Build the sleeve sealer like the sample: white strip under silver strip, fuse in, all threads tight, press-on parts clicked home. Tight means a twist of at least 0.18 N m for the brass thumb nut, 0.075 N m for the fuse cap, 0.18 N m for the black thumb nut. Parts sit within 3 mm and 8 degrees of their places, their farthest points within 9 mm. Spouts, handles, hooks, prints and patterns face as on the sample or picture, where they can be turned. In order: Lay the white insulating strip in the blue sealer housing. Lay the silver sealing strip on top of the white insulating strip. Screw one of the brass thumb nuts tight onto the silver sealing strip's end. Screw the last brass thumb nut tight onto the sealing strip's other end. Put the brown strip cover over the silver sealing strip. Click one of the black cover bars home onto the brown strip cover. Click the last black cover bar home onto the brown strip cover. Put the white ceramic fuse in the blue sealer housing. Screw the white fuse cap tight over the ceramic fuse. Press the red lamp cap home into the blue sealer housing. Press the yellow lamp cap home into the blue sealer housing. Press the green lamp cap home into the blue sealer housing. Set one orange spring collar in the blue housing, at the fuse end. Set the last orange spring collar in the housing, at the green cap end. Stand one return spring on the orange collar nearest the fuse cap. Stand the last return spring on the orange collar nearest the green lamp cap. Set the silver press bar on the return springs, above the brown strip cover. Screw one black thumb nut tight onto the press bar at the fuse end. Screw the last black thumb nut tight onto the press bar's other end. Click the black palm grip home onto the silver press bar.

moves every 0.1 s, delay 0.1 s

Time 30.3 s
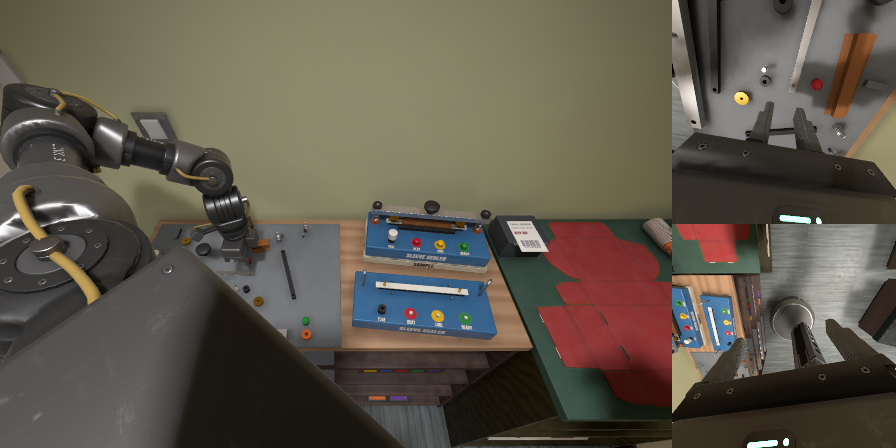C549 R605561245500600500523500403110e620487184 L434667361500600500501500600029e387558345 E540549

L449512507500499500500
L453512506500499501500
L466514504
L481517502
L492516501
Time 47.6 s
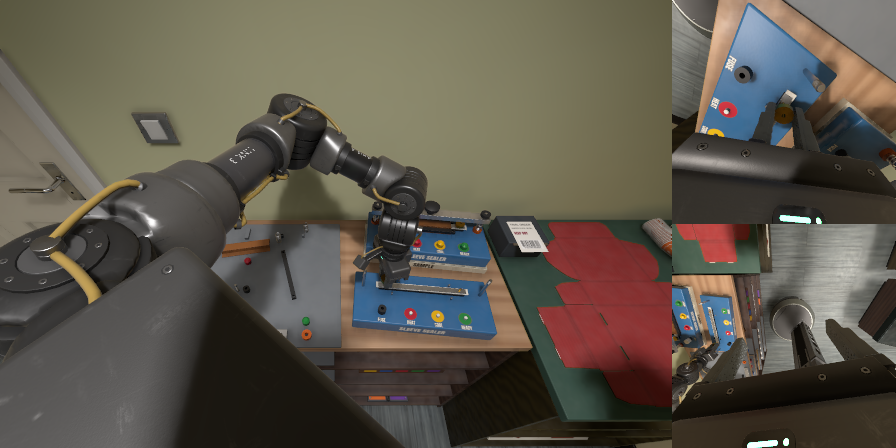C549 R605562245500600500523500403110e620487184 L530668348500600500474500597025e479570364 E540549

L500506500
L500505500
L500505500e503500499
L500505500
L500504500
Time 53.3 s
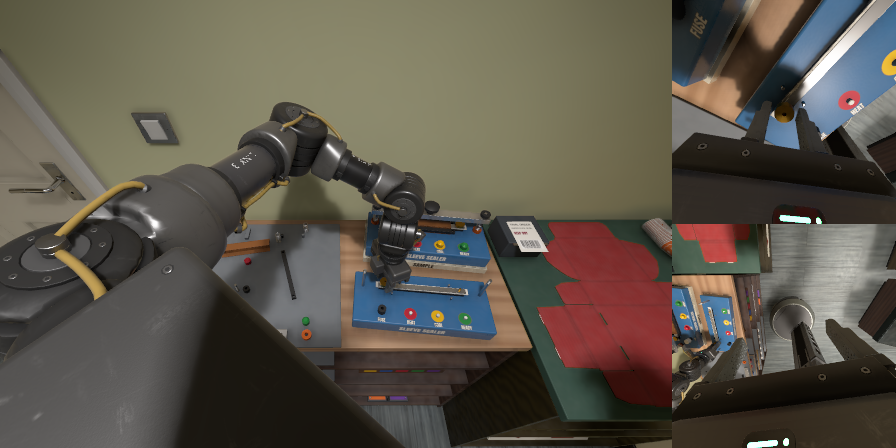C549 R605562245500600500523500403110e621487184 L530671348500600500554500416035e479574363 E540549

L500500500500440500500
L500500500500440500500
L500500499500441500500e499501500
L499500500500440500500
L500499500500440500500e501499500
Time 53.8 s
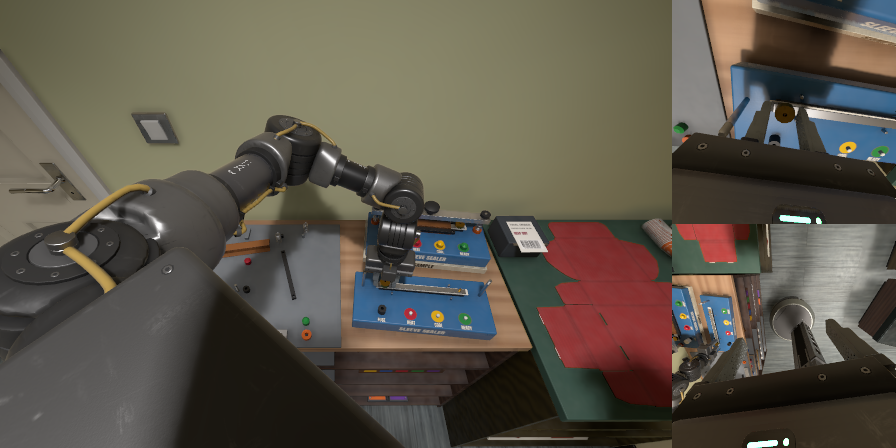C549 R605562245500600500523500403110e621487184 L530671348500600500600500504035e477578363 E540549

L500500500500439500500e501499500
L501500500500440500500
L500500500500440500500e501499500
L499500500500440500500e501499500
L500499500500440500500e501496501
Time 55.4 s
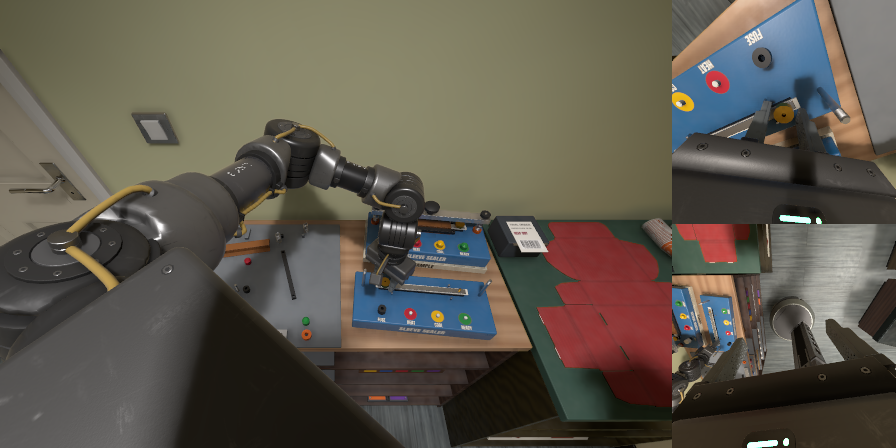C549 R605562245500600500523500403110e620487184 L530671348500600500429500570035e476580362 E540549

hold
hold
hold
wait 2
L499500500500524500500e503491502
L499500500500547500500
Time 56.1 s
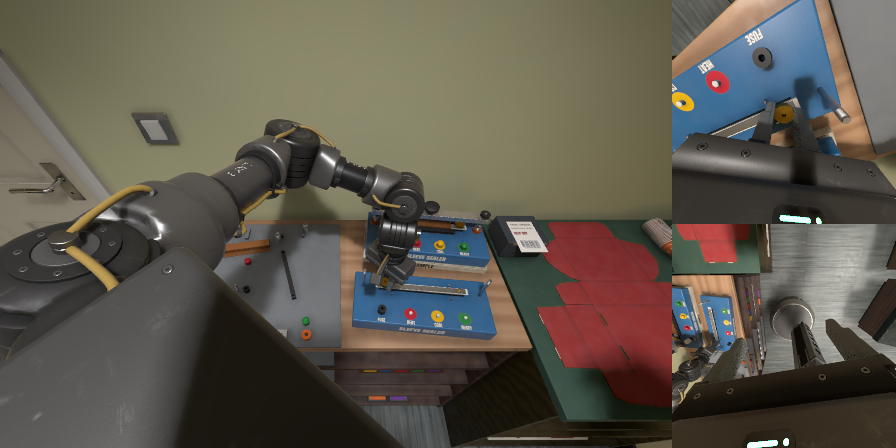C549 R605562245500600500523500403110e620487184 L530671348500600500430500572025e477579363 E540549

L499500500501559500500
L499500500501559500500
L499500500500561500500
L499500500500560500500e507487501
L499500500501560500500
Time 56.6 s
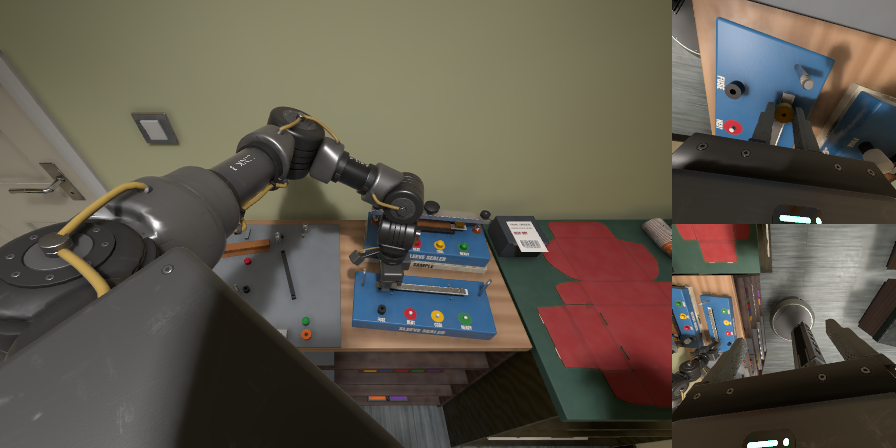C549 R605562245500600500523500403110e620487184 L530671348501600500524500597025e479573364 E540549

L499500500501560500500
L499500500501560501500
L499500500501560501500e508486500
L499500500500560500500
L499500500500560500500
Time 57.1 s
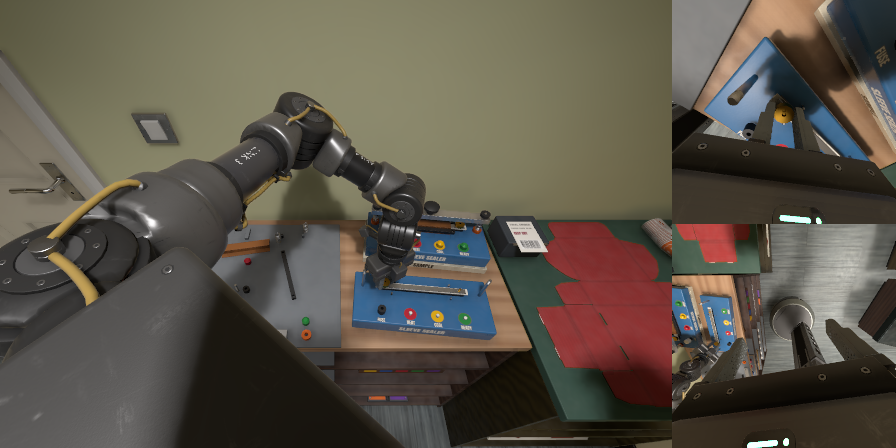C549 R605562245500600500523500403110e620487184 L530672348500600500598500518025e483567364 E540549

L499500500500560500500e509486499
L499500500501560500500e506491499
L499499500501560500500
L499499500501560500500e500499500
L499499500500560501500
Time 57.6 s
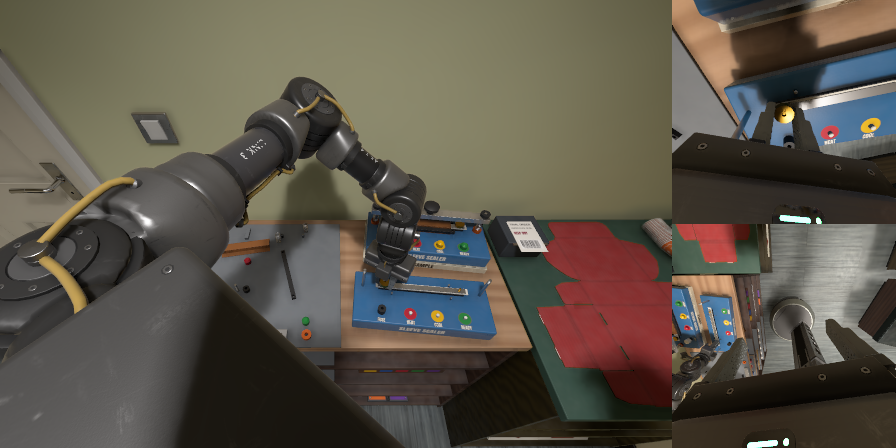C549 R605562245500600500523500403110e620487184 L530672348501600500572500431025e485563363 E540549

L499499500501560501500e500500500
L499499500501560500500
L500499500500560500500e499503500
L499499500500560500500
L500499500500560500500e500501500
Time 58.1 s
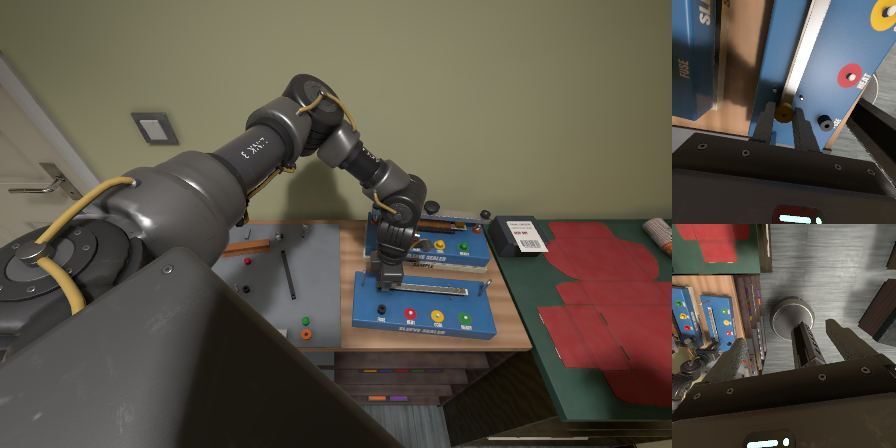C549 R605562245500600500523500403110e620487184 L530672348500600500477500403025e485563363 E540549

L499499500501560500500e500501500
L499499500501560500500e499504500
L499499500500560500500
L499499500500556500500
L499499500500537500500
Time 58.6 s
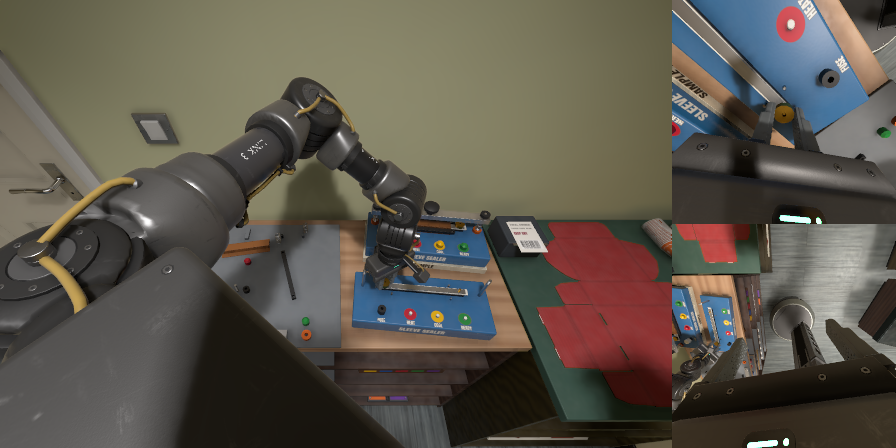C549 R605562245500600500523500403110e620487184 L530672348501600500405501470025e486562363 E540549

hold
L499499500500503501500
hold
hold
L499499500500500500510
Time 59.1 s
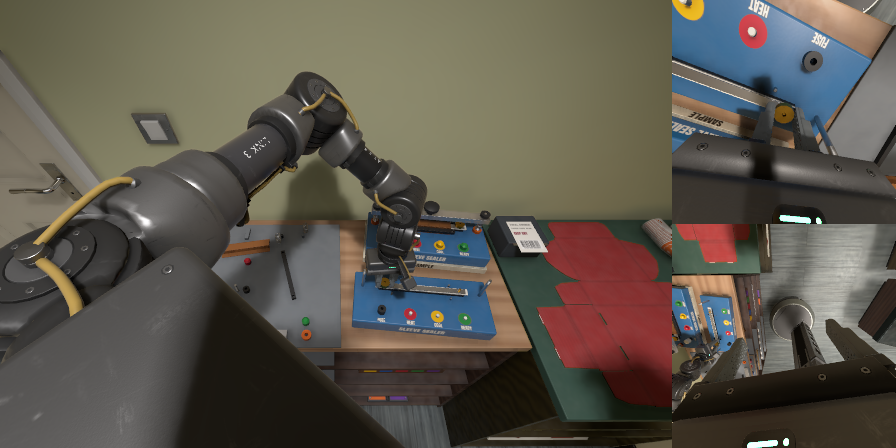C549 R605562245500600500523500403110e620487184 L530672348500600500400500493025e487561363 E540549

hold
hold
hold
hold
hold
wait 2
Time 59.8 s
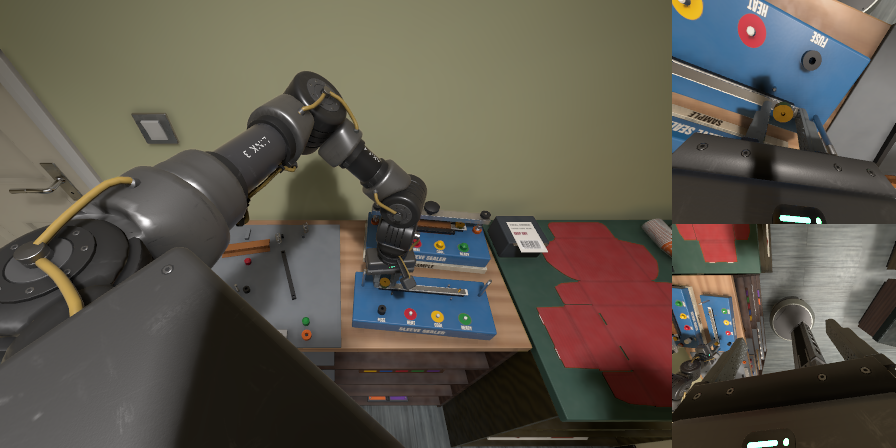C549 R605562245500600500523500403110e621487184 L530672348500600500400500493035e487561363 E540549

L501500500500487500500
L501500500500465500500
L500500500500448500500
L499500500500441500500
L499500500500440500500
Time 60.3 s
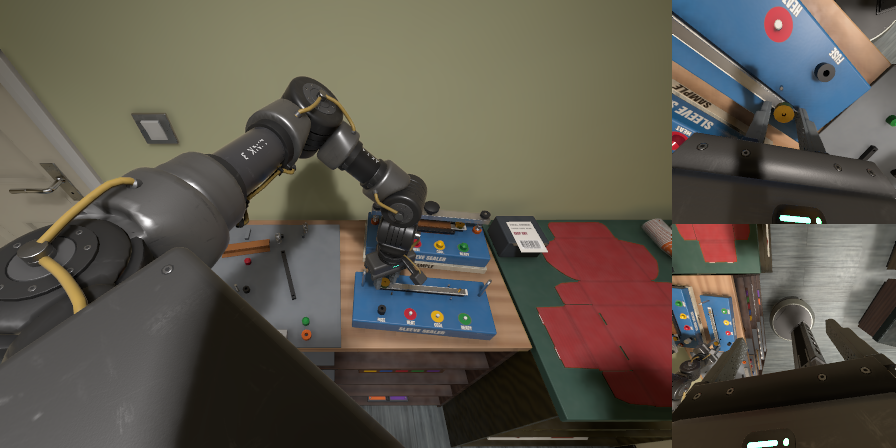C549 R605562245500600500523500403110e620487184 L530672348500600500416500446035e484565363 E540549

L500500500500439500500
L500500500500439500500
L500500500500439500500
L500500500500440500500
L500500499500440500500
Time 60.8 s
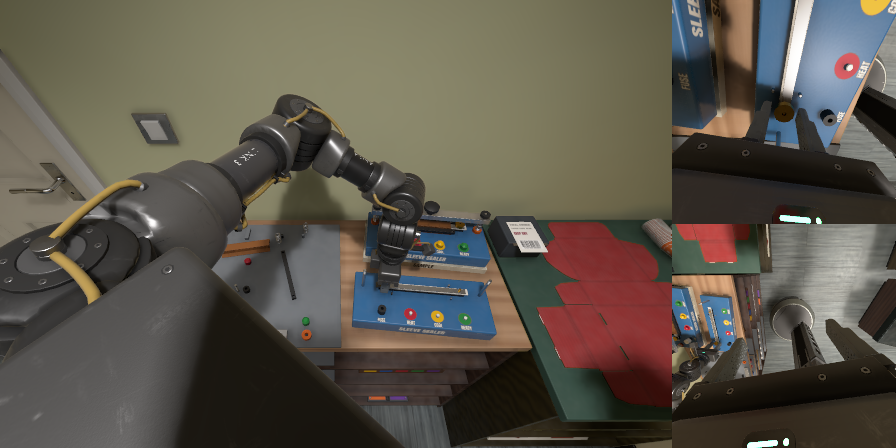C549 R605562245500600500523500403110e620487184 L530672348500600500506500400035e480572364 E540549

L500500500500440500500e496510499
L500501500500440500500
L500500500500440500500
L500500500500441500500
L500500500500440500500e498502500
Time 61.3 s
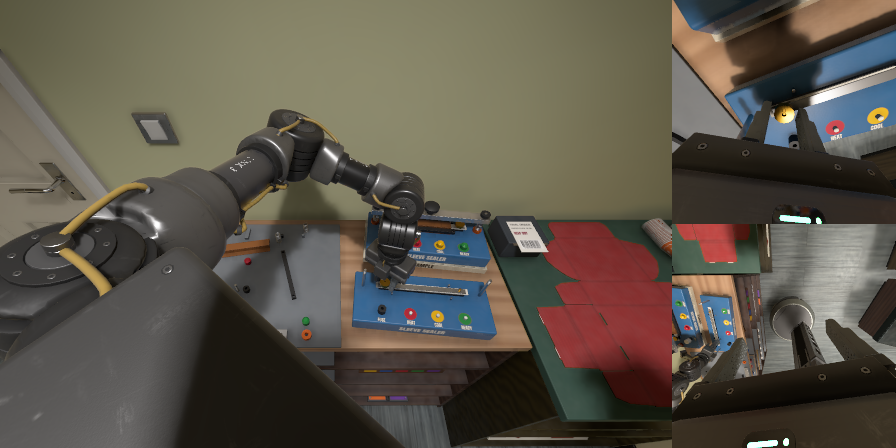C549 R605562245500600500523500403110e620487184 L530671348500600500589500454035e477578363 E540549

L499500500500440500500
L500499500500440500500e501499500
L500500499500440500500e501498500
L501500500500440500500
L500500500500439500500e501499500
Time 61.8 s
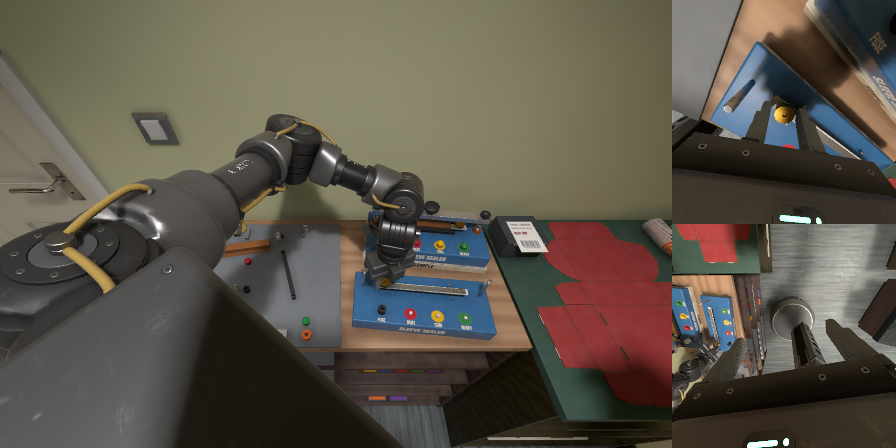C549 R605562245500600500523500403110e621487184 L530672348500600500584499553035e477578363 E540549

L499500500500439500500
L500499500500440500500e501497501
L500500500499440500500e501499500
L500500500500440499500e501499500
L500500499500440500500e500499500
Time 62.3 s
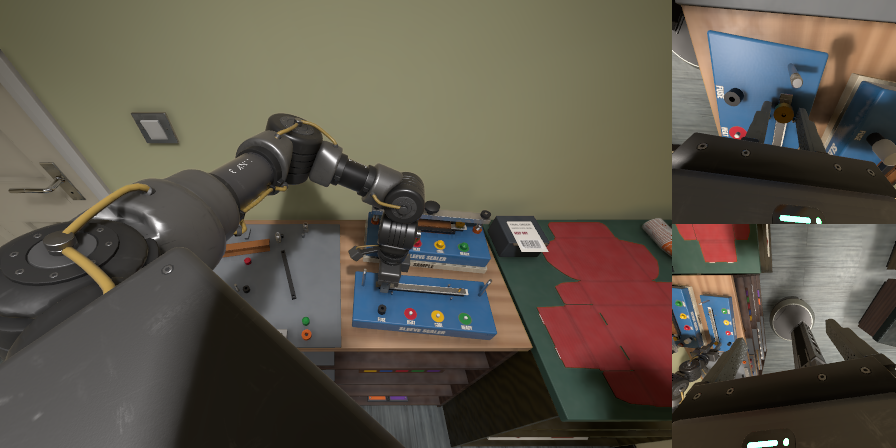C549 R605562245500600500523500403110e620487184 L530671348500600500495500600035e477578363 E540549

L500500500500441500500
L500499500500453500500
L499501500500475500500
hold
L500501500500499500500
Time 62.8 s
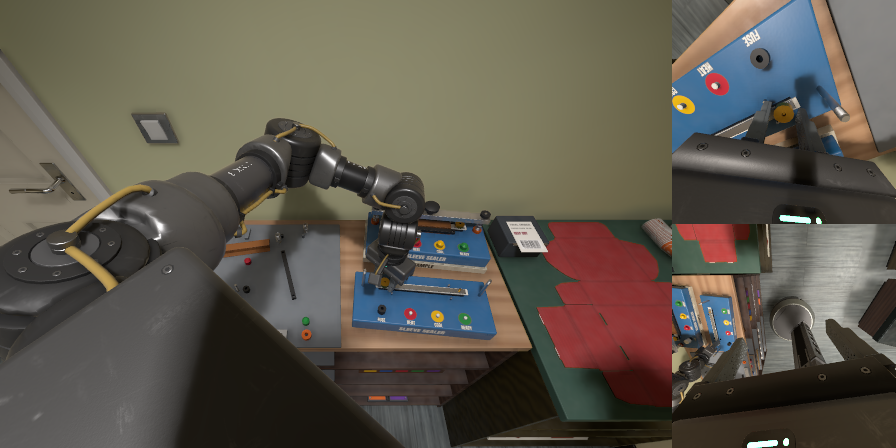C549 R605562245500600500523500403110e620487184 L530672348500600501429500571035e477580362 E540549

hold
L500500499500500500488
hold
hold
hold
hold
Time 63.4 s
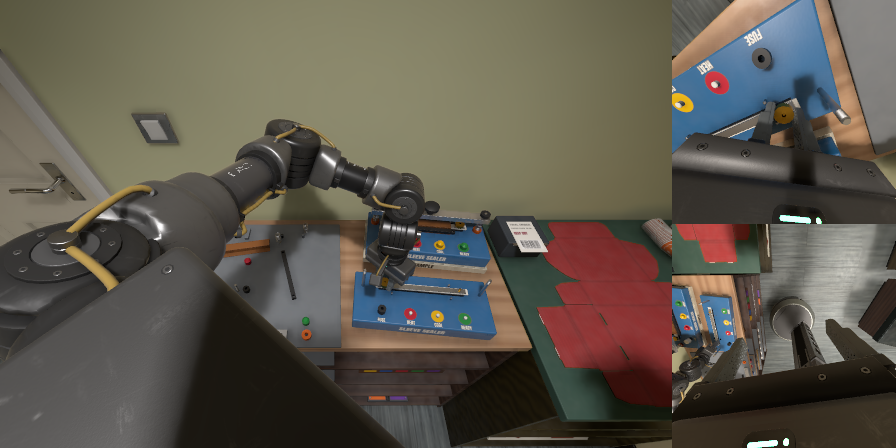C549 R605562245500600500523500403110e620487184 L530672348500600501429500570025e477580362 E540549

hold
L500500500500523500497e502492502
L500500500500547500497
L500500500500559500497
L500500500500560500500
L500500500500560500500e505487502
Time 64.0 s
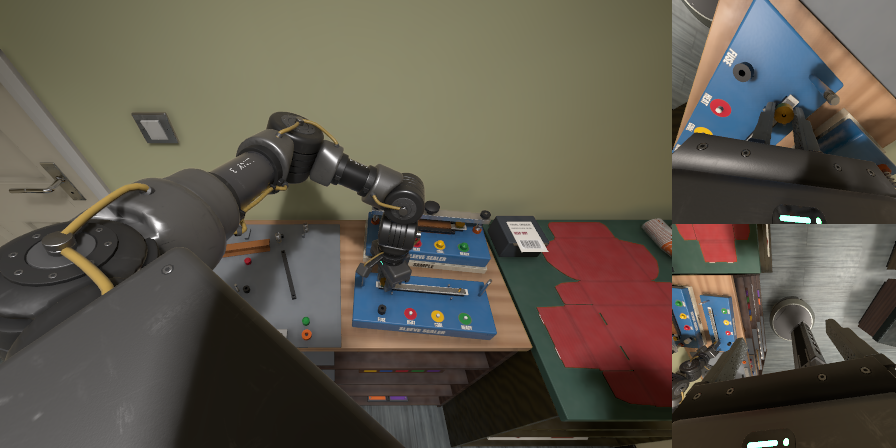C549 R605562245500600500523500403110e620487184 L530672348500600500482500598025e478576363 E540549

L500500500500560500500
L500500500500560500500
L500500500500560500500
L500499500501560500500e508486500
L500499499501561500500
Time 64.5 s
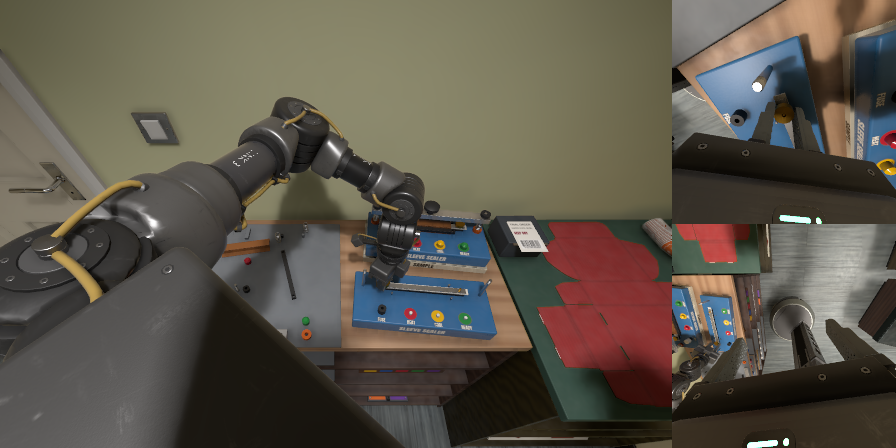C549 R605562245500600500523500403110e620487184 L530672348501600500576500565025e481569364 E540549

L500499499501560500500
L500499499500560501500
L499499499500560501500e509485499
L499499499500560500500e507490499
L499499499500560500500
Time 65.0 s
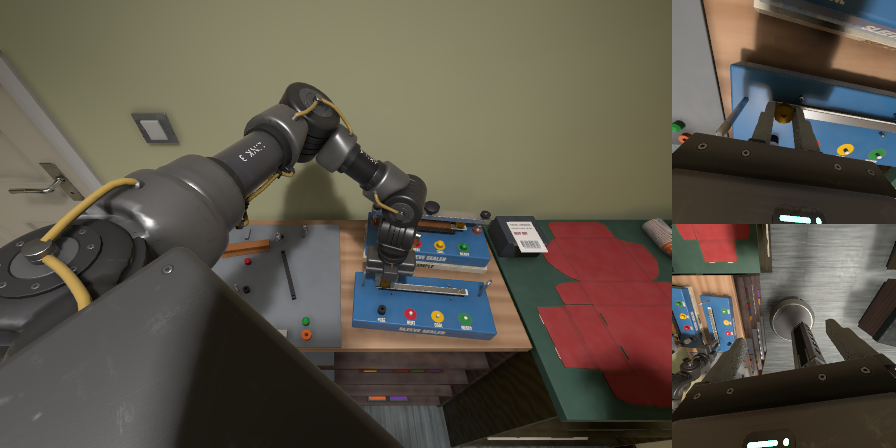C549 R605562245500600500523500403110e620487184 L530672348500600500594500466025e485563363 E540549

L499499499500560500500e500499500
L499499499500560500500e500501500
L499499500501560500500e500502500
L499499500501561500500e500499500
L499499500500560500500e500501500
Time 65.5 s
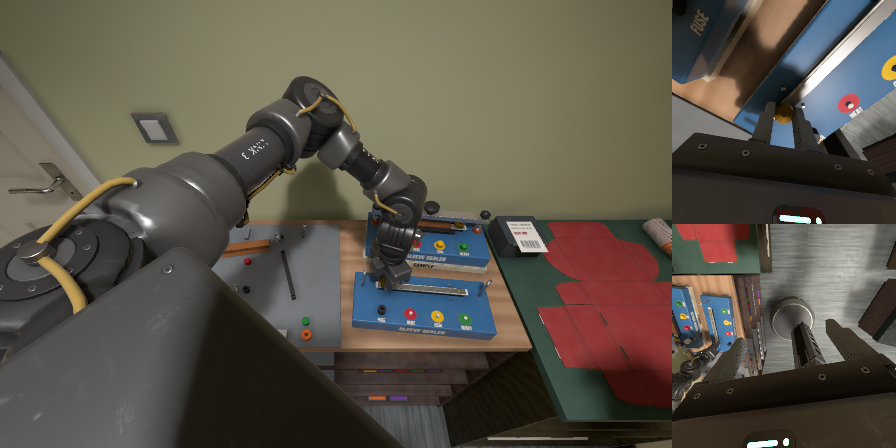C549 R605562245500600500523500403110e620487184 L530672348500600500518500402025e486563363 E540549

L499499500500559500500e501498500
L499499500500560500500e497502501
L499499500501560500500
L499499500501560500500e500500500
L499499500501560500500
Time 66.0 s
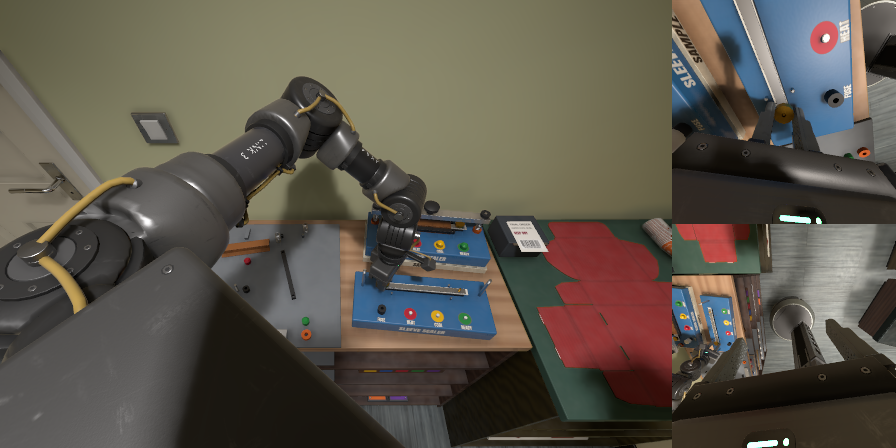C549 R605562245500600500523500403110e620487184 L530672347501600500424501435025e486563363 E540549

L499499500500556501500
L499499500500537501500
hold
hold
hold
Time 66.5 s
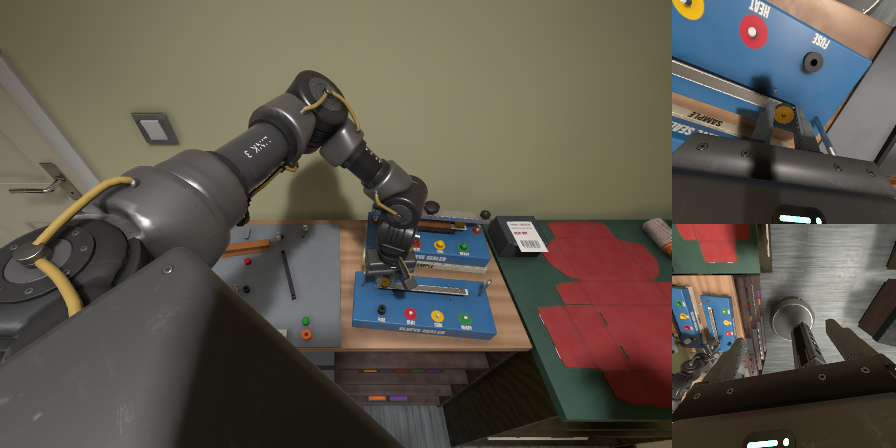C549 R605562245500600500523500403110e620487184 L530672347500600500400500493025e487560363 E540549

L499499500500500500510
hold
hold
hold
L500500500500496500500
L500500500500476500500
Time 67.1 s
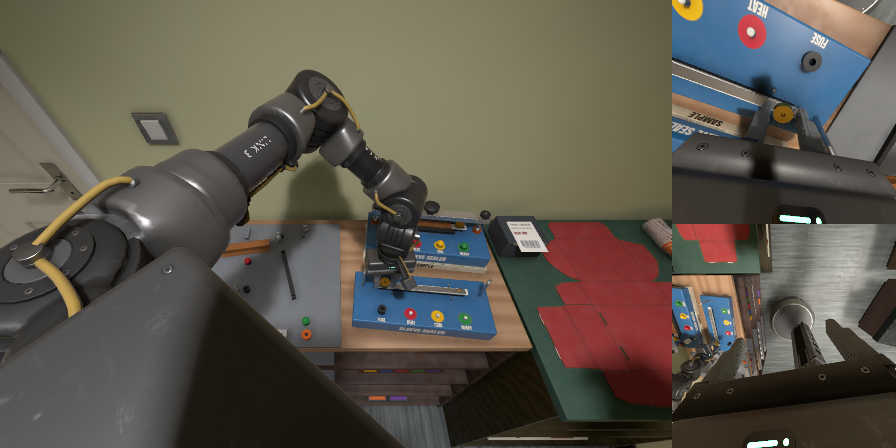C549 R605562245500600500523500403110e621487184 L530672348500600500400500491035e487560363 E540549

L500500500500455500500
L500500500500443500500
L500500500500441500500
L500500500500440500500
L500500500500440499500
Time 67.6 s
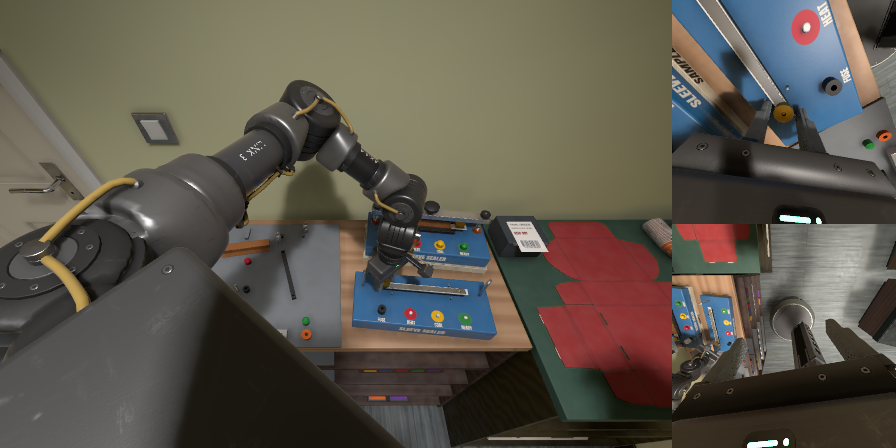C549 R605562245500600500523500403110e620487184 L530672348500600500437500422035e483567364 E540549

L500500500500440499500
L500500500500439500500
L500500500500440500500
L500500499500440500500
L500500500500440500500
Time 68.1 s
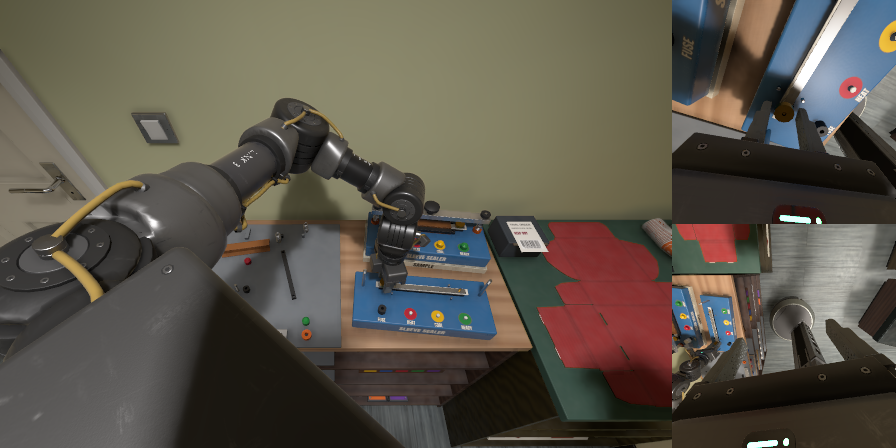C549 R605562245500600500523500403110e620487184 L530671348500600500545500411035e479574363 E540549

L500500500500440500500
L500500500500440500500e497510498
L500500500500439500500
L500500500500440500500e500500500
L500500500500439500500
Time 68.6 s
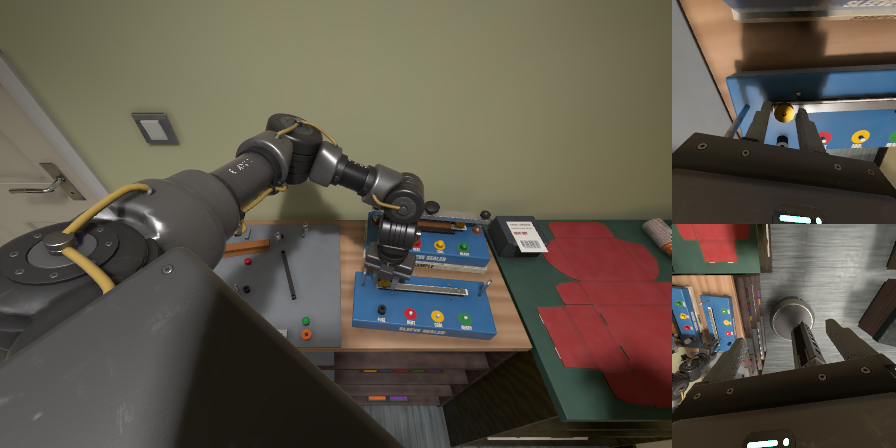C549 R605562245500600500523500403110e620487184 L530672348500600500599500484035e477578363 E540549

L500500500500440500500e502498500
L500500500500440500500e500500500
L500499500500440499500e500500500
L500500500500441500500e500499500
L500500500500440500500
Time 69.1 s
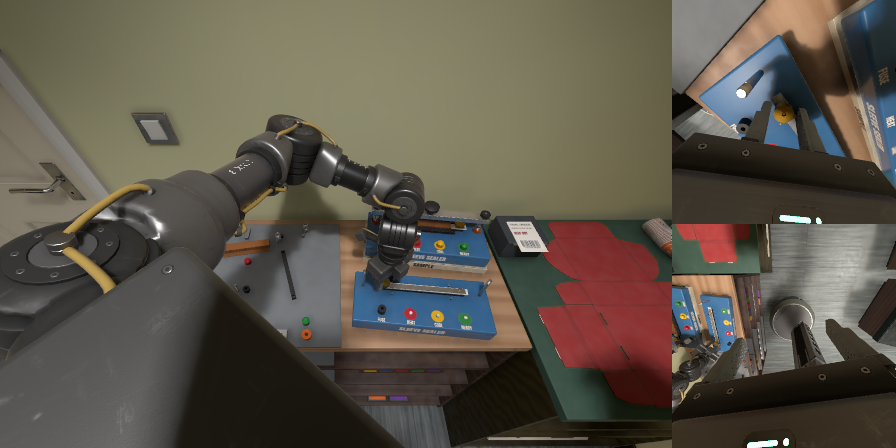C549 R605562245500600500523500403110e620487184 L530672348500600501563499577035e477578363 E540549

L500500500500440500500e501499500
L499500499500440499500e499499501
L500500500500440499500e500497501
L500500500499439500500e500500500
L500500500499443500500
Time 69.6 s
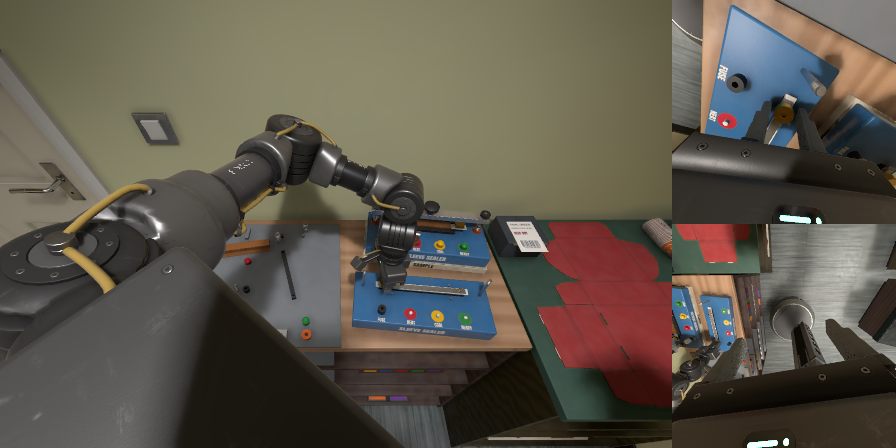C549 R605562245500600500523500403110e620487184 L530672348500600501466499594035e477578363 E540549

L500500500500463500500
L500500500500484500500
L500500500
hold
hold
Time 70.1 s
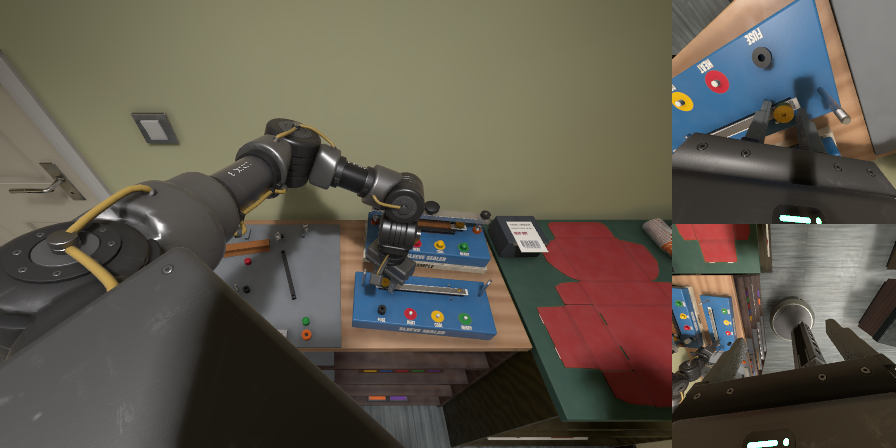C549 R605562245500600500523500403110e620487184 L530672348500600500428500570035e477579362 E540549

L499500500500501500487
hold
hold
hold
hold
hold
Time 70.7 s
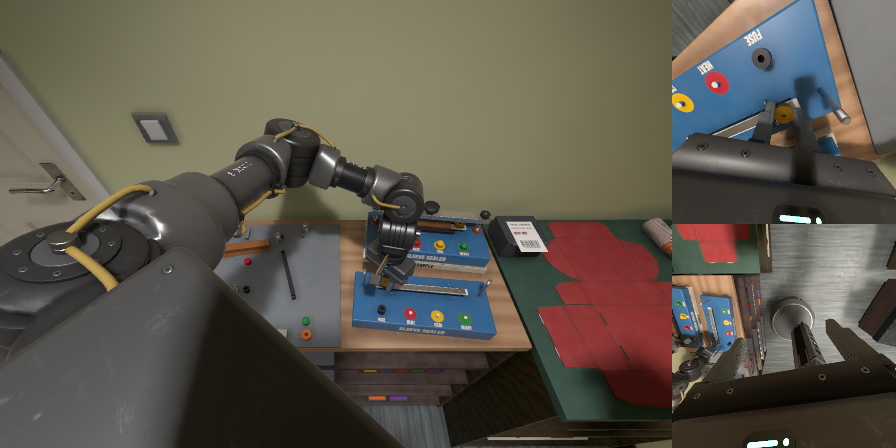C549 R605562245500600500523500403110e620487184 L530672348500600500429500570026e476580363 E540549

L499500500500523500496
L499500500501546500500e505489502
L499500500501559500500
L500500500501561500500
L500500500501560501500
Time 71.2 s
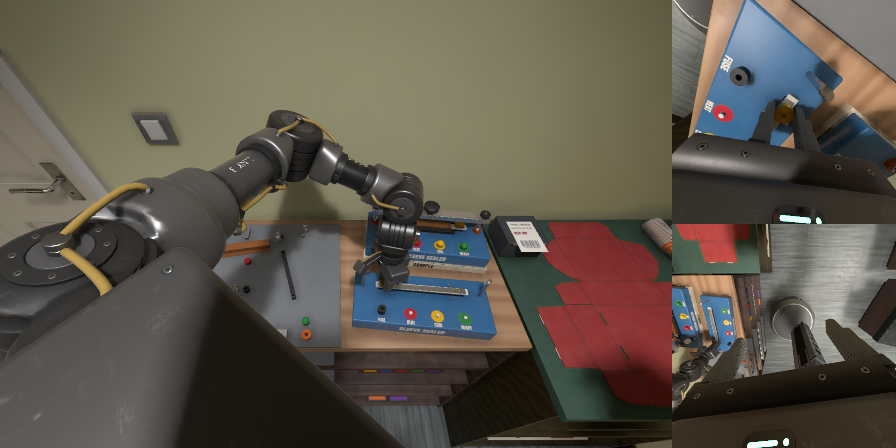C549 R605562245500600500523500403110e620487184 L530672348501600500492500600025e478575363 E540549

L500500500501561501500e508486501
L499500500501561500500
L499500500500561500500
L499500500500560500500e507488500
L499500500501560500500
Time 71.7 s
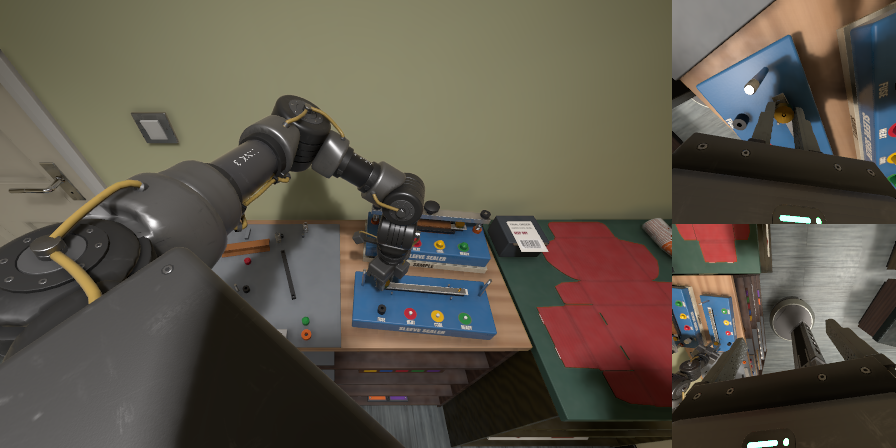C549 R605562245500600500523500403110e620487184 L530672348500600500582500557025e481569364 E540549

L499500500501560500500
L499500500501560500500e509487499
L499500500500560500500
L499500500500560500500
L499499500500560500500e505495499
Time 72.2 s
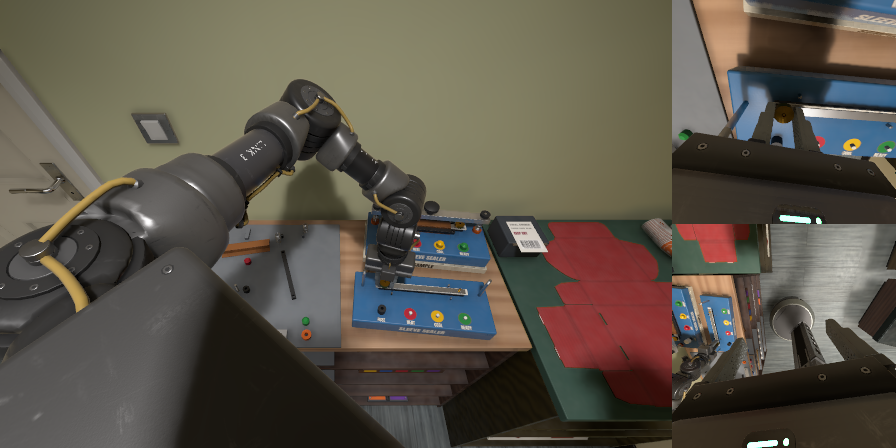C549 R605562245500600500523500403110e620487184 L530672348501600500585500448025e485563363 E540549

L499499500501560500500e500501500
L499499500501560500500
L499499500501558500500e499503500
L499499500501542501500
L499499500501523501500
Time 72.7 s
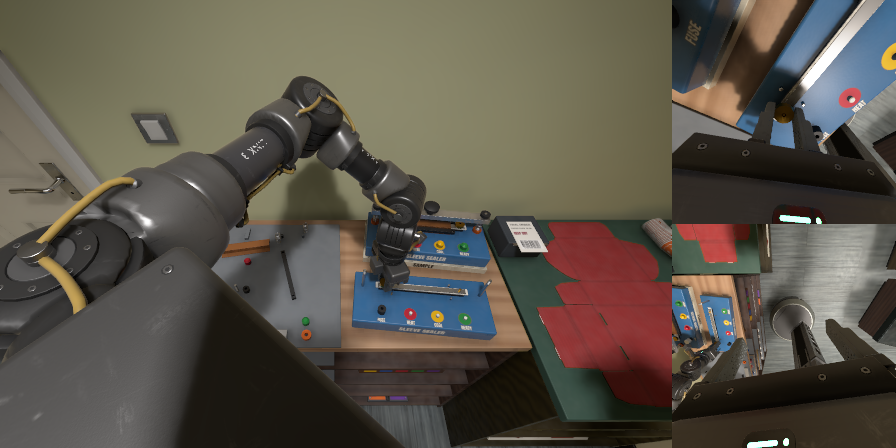C549 R605562245500600500523500403110e620487184 L530672348500600500514500401025e485564363 E540549

L499499500500512500500
L499499500500509500500
L499499500500509500500
L499499500500510500500
L499499500500510500500
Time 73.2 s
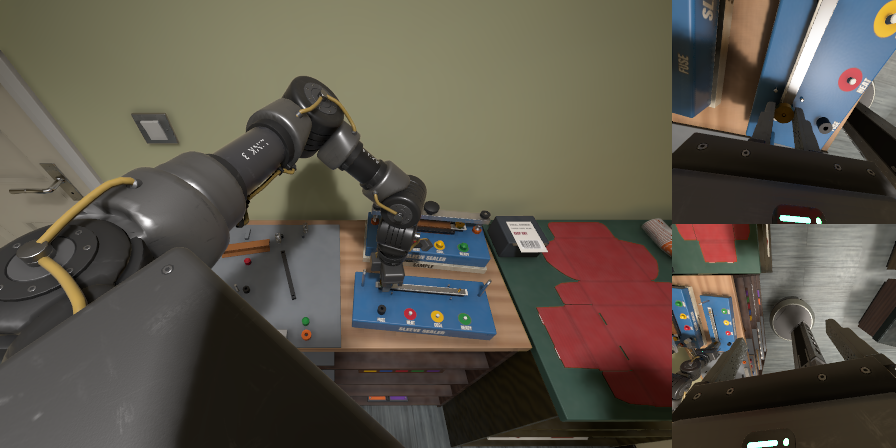C549 R605562245500600500523500403110e620487184 L530672348500600500499500400025e486563363 E540549

L499499500500509500500
L499499500501509500500e500502500
L499499500501510500500
L499499500500510500500e496505501
L499499500500509500500
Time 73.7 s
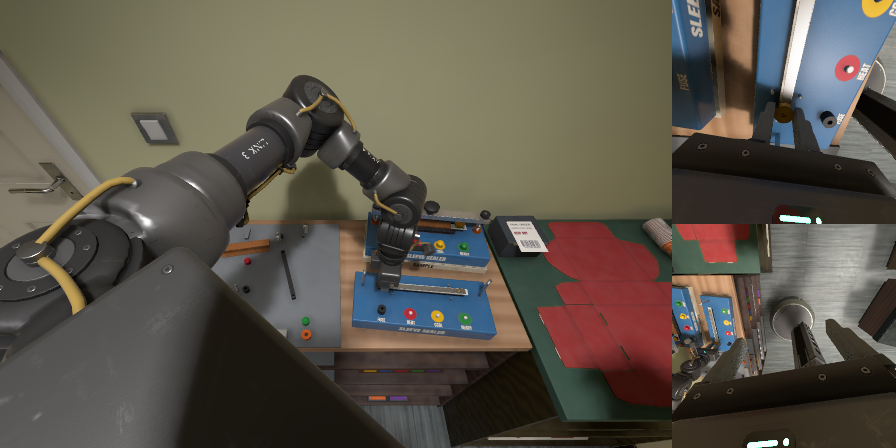C549 R605562245500600500523500403110e620487184 L530672348500600500482500402025e485563363 E540549

L499499500500509500500
L499499500500510500500
L499499500500510500500
L499499500500509500500
L499499500500509500500
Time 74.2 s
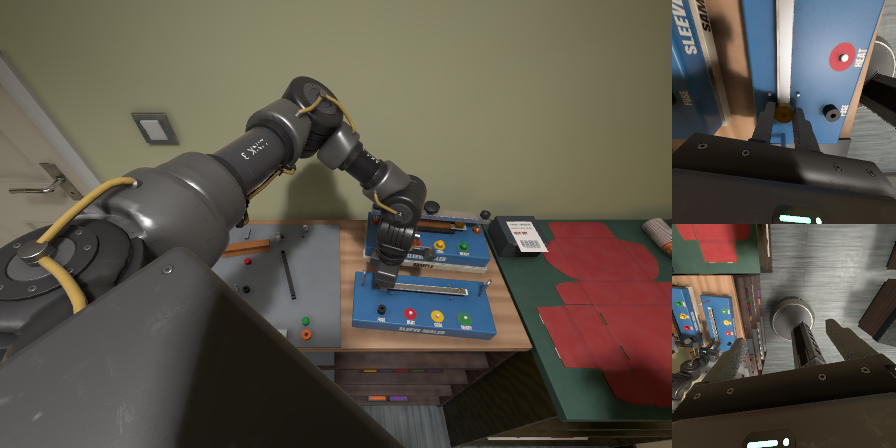C549 R605562245500600500523500403110e620487184 L530672348500600500466500406025e485563363 E540549

L499499500500510500500
L499499500501510500500
L499499500501510500500
L499499500500509500500e500501500
L499499500500509500500e496504501
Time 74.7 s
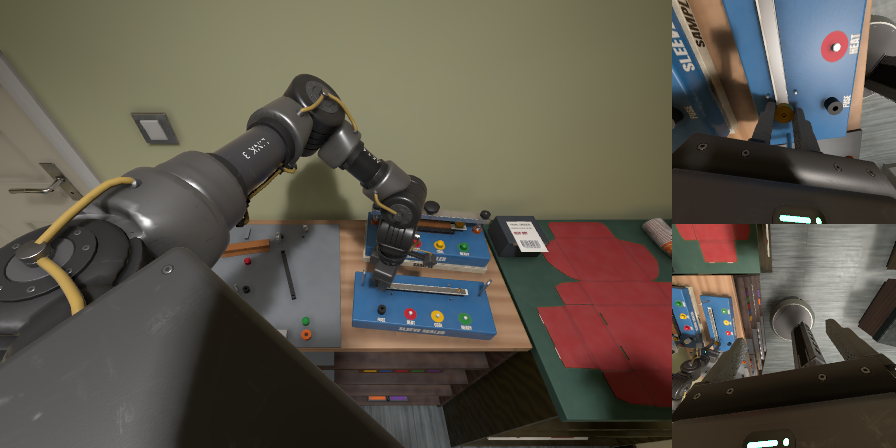C549 R605562245500600500523500403110e620487184 L530672348500600500451500413025e486562363 E540549

L499500500500499500500e500499500
hold
hold
hold
hold
L499500500500504500504e499505500
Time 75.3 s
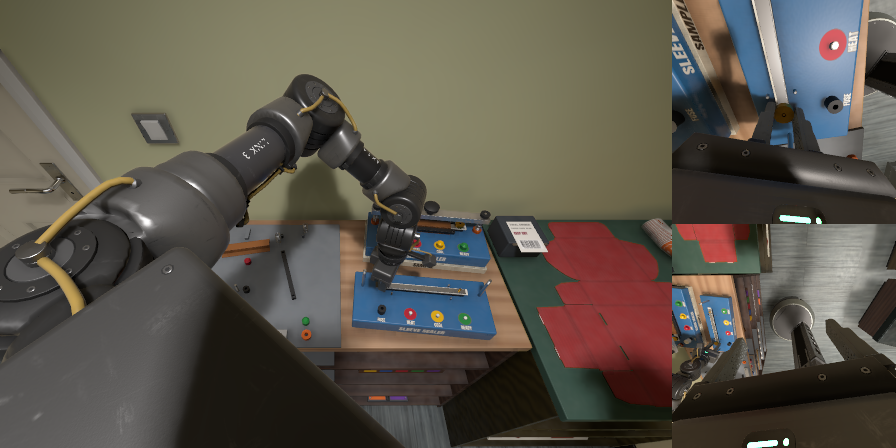C549 R605562245500600500523500403110e620487184 L530672348501600500451500413025e486562363 E540549

L499500500500509500500e495508501
L499500500500513500500
L499500500500512500500
L499500500500508500500
hold
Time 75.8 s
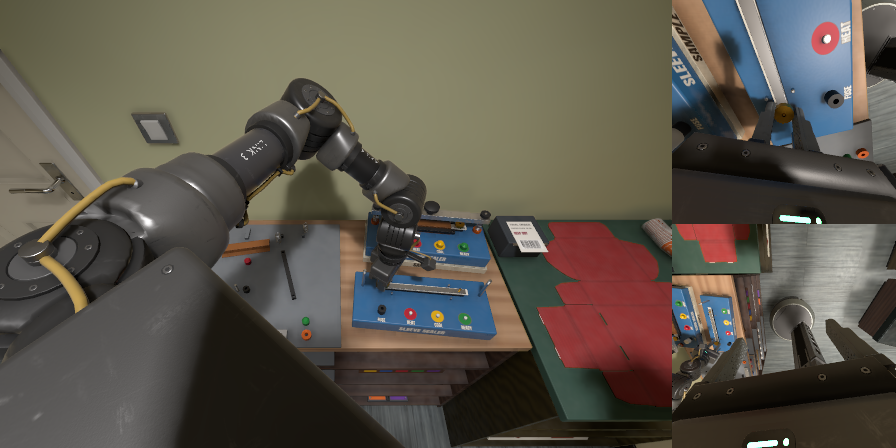C549 R605562245500600500523500403110e620487184 L530672348501600500439500421025e485564363 E540549

hold
L499500500500508500500
L499500500500515500500
L499500500500513500500
hold
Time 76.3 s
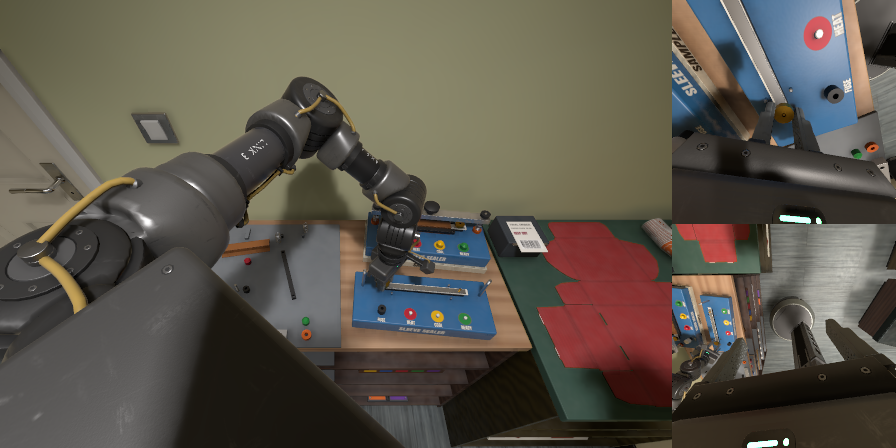C549 R605562245500600500523500403110e620487184 L530672348501600500428500431025e485563363 E540549

hold
hold
L500500500500507500500
L500500500501512500500e500500500
L500500500501511500500
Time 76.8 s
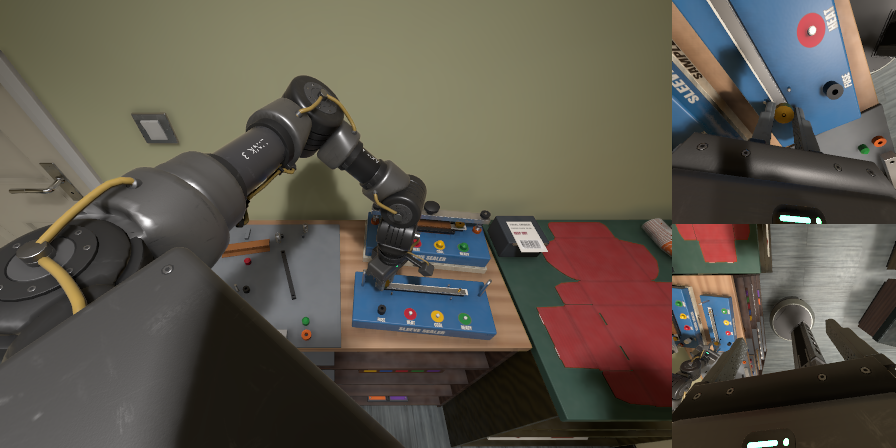C549 R605562245500600500523500403110e620487184 L530672348500600500424500436025e486563363 E540549

hold
hold
hold
L499500500500507500500
L499500500500512500500
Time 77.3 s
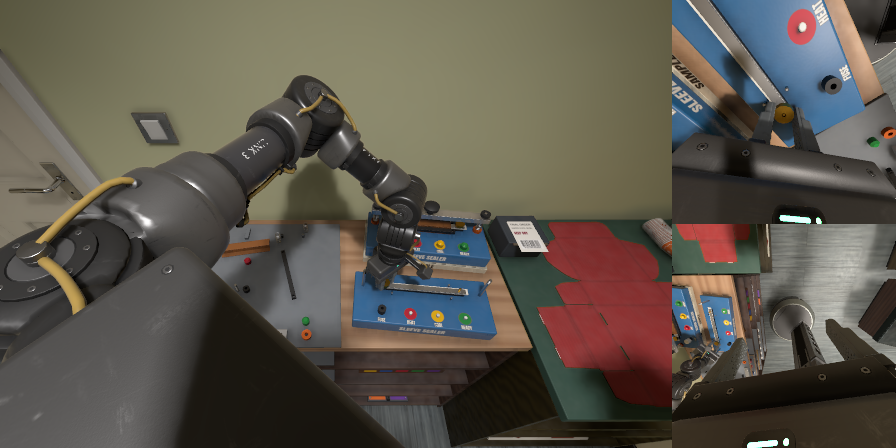C549 R605562245500600500523500403110e620487184 L530672348500600500419500441025e486562363 E540549

L499500500500511500500
hold
hold
hold
L500500500500508500500e496503501
